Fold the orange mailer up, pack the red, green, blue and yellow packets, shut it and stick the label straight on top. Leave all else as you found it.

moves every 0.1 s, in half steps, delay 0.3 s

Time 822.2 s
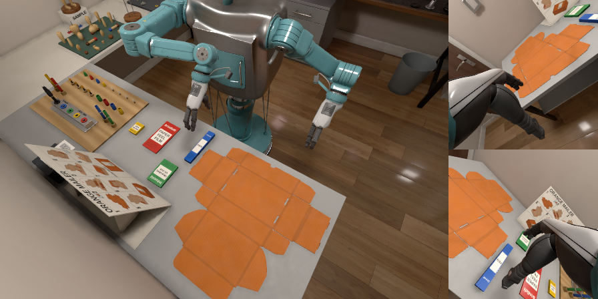C556 R469665399500600500450500414096t515488623i521606624m504606625e415617451 L574675383500600500550500586096t515512623i521394624m504394625e614668455

hold
R500492500e503478503 L500494500
R502478501e505450510 L500480500e501486498
R501464502e508430515 L501466502e501474498
R499466502e510432517 L501464502e501470498
R498478499e507450512 L500476500e501478498
R499494498e505476506 L499494498e499492498
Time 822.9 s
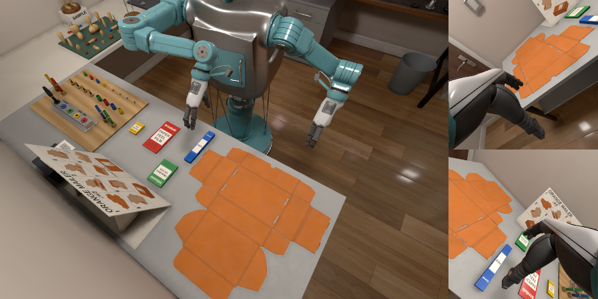C556 R470661399500600500450500414096t515488623i521606624m504606625e416608453 L574671384500600500550500586096t515512623i521394624m504394625e614665454

hold
hold
L500498500
hold
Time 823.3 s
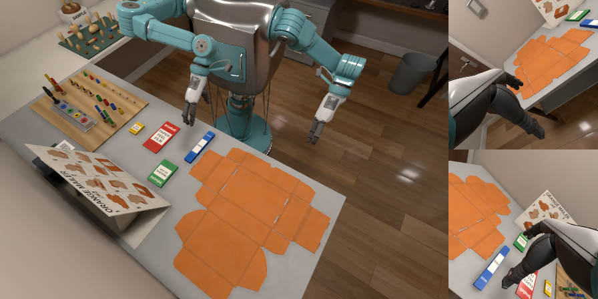C556 R469658399500600500450500414096t515488623i521606624m504606625e417601454 L574668383500600500550500586096t515512623i521394624m504394625e614662454

B500501500
B500507500
B500516501
B499525502
B499534503
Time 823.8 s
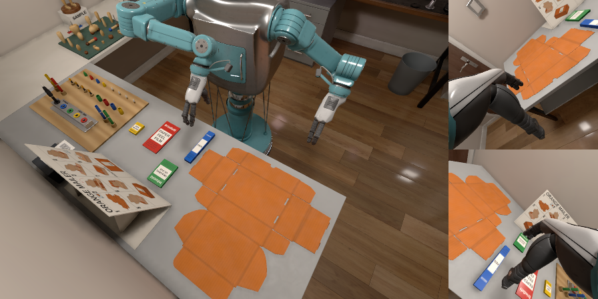C556 R470658399500600500450500414096t515488623i521606624m504606625e418601454 L574668383500600500550500586096t515512623i521394624m504394625e615662453

B499542503
B499549503
B499555503
B499560504
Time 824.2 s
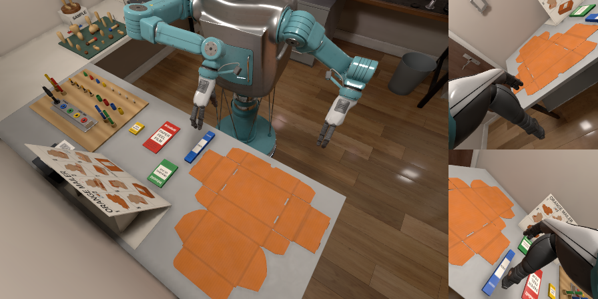C556 R481658393500600500450500413096t515488623i521606624m504606625e431601446 L586668378500600500550500587096t515512623i521394624m504394625e628662447

B499564505
B499566505
B499568504
B499568504
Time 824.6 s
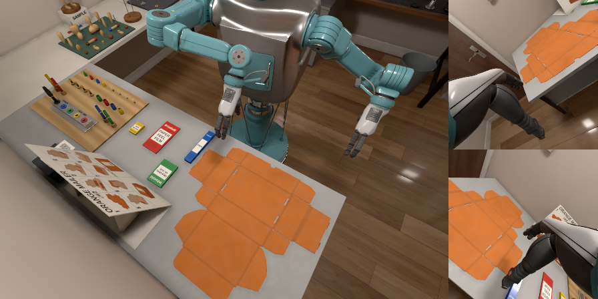C556 R504658380500600500451500413096t515488623i521606624m504606625e454601433 L609668367500600500549500587096t515512623i521394624m504394625e651662436

B499567505
B499565505
B499561504
B499556504
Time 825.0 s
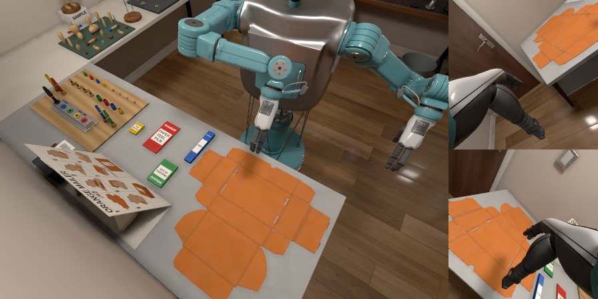C556 R532658366500600500452500412096t515488623i521606624m504606625e481601417 L637668353500600500548500588096t515512623i521394624m504394625e678662423

B499551503
B499544503
B499536503
B499528502
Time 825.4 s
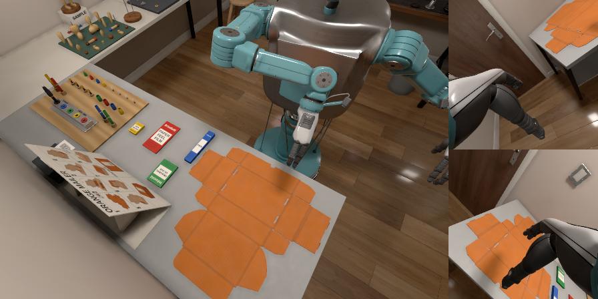C556 R557658353500600500454500411096t515488623i521606624m504606625e505601405 L663668342500600500546500589096t515512623i521394624m504394625e702662413

B500519501
B500510500
hold
hold
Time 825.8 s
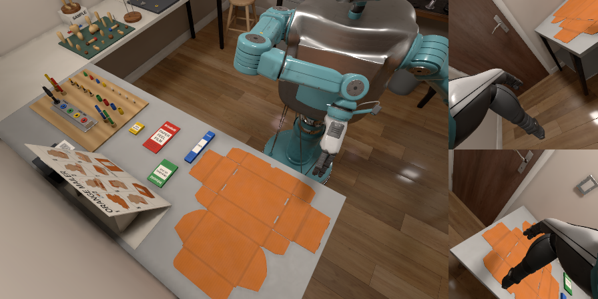C556 R572658346500600500454500411096t515488623i521606624m504606625e517601398 L677668336500600500546500589096t515512623i521394624m504394625e714662408

hold
hold
hold
hold
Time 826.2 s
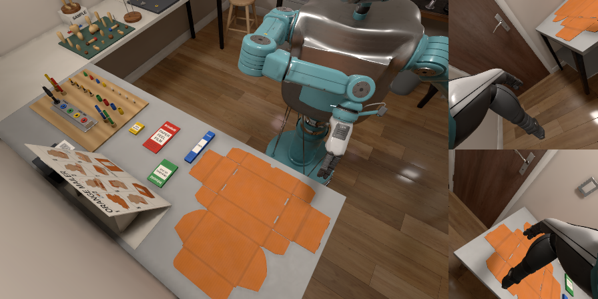C556 R572658346500600500454500411096t515488623i521606624m504606625e517601398 L678668335500600500546500589096t515512623i521394624m504394625e714662408

hold
R504502501501500496500
R509506505505502489500
R518512511510506480500e491510502
R530518517513508468500e487516502
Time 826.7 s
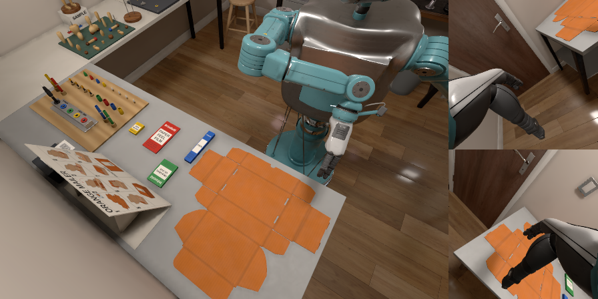C556 R573658346501600500454501411096t515488623i521606624m504606625e517601398 L678668335500600500546500589096t515512623i521394624m504394625e714662408

R542518521519512456500e482524503
R551516525524516445500e478532504
R559506527530522434500e473538507
R567492528536528425500e470544510
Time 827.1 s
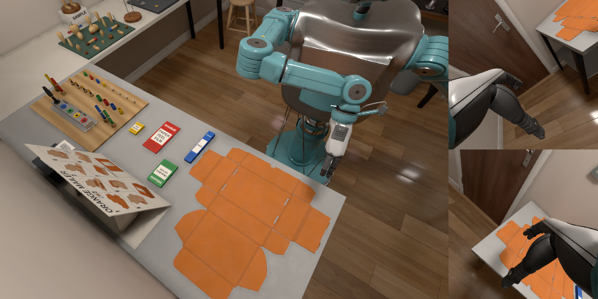C556 R580661349523597510451520415096t515488623i521606624m504606625e515605398 L678668335500600500546500589096t515512623i521394624m504394625e714662408

R571472523541534416500e469550514
R566452515548540408500e466556517
R552430499554548401500e462560522
R529410477561556397500e463566527
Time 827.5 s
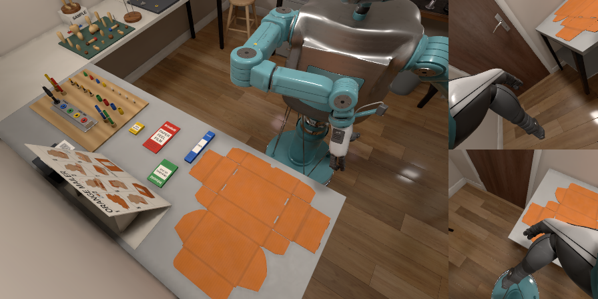C556 R596659355572566521459565436096t515488623i521606624m504606625e509614400 L678668335500600500546500589096t515512623i521394624m504394625e714662408

R501396454569560393500e463568533
R462394431574564388500e464570539
R416402409581568386500e466572546
R371424394585570385500e468572551
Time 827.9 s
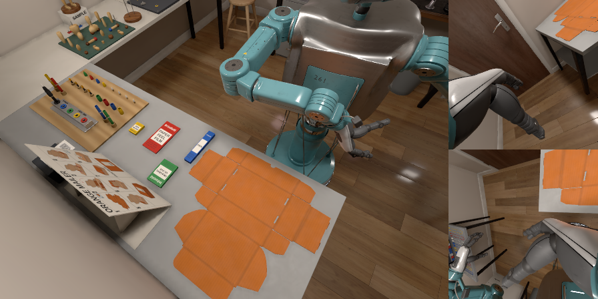C556 R604638351600492498507598482096t515488623i521606624m504606625e501627406 L678668335500600500546500589096t515512623i521394624m504394625e714662408

R331460386588570384500e472568554
R298504391588568384500e473566559
R273548407588568384500
R257584434586570383500
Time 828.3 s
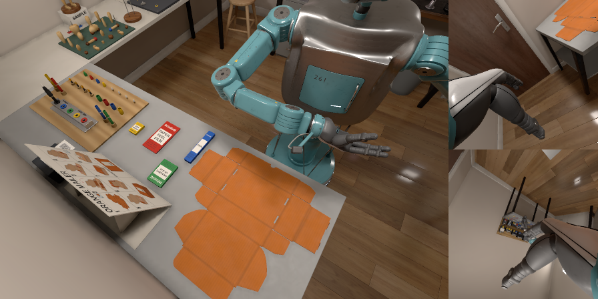C556 R577619327550446433580559512096t515488623i521606624m504606625e494641416 L678668335500600500546500589096t515512623i521394624m504394625e714662408

R250598465578572383500
R255592498566572386500
R275586528554570393500e482524561
R303584553546566401500e486522556
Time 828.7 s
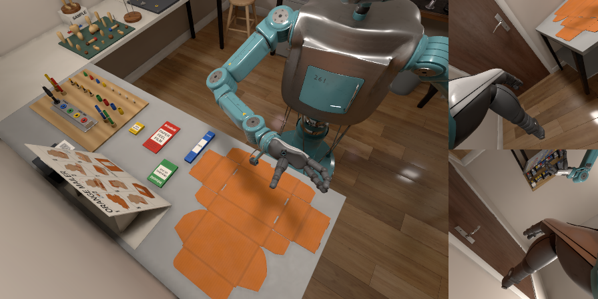C556 R524636310474492404595479476096t515488623i521606624m504606625e489652429 L678668335500600500546500589096t515512623i521394624m504394625e714663408

R335584573539560409500e486518554
R364580581535556416500e487512550
R392574585531552423500
R417564584526546433500
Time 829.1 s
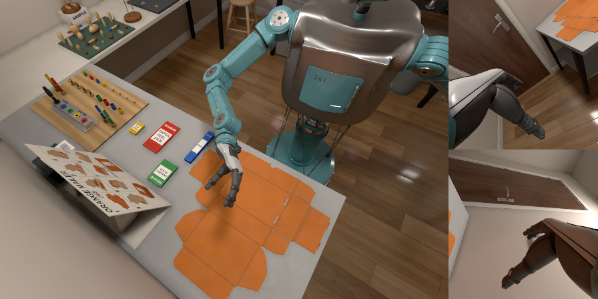C556 R480657321451554432539444427096t515488623i521606624m504606625e485656442 L678668335500600500546500589096t515512623i521394624m504394625e714663408

R437554580523540442500
R455542570520534452500
R469532558516528461500e498504522
R480524546510522472500
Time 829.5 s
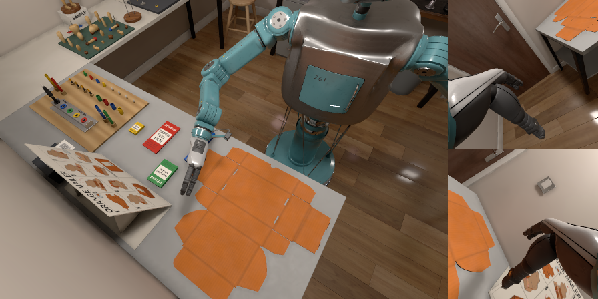C556 R462672340470587461483455412096t515488623i521606624m504606625e483657451 L678668335500600500546500589096t515512623i521394624m504394625e714662408

R488516534508514479500
R492508519505508489500
R496504507
hold
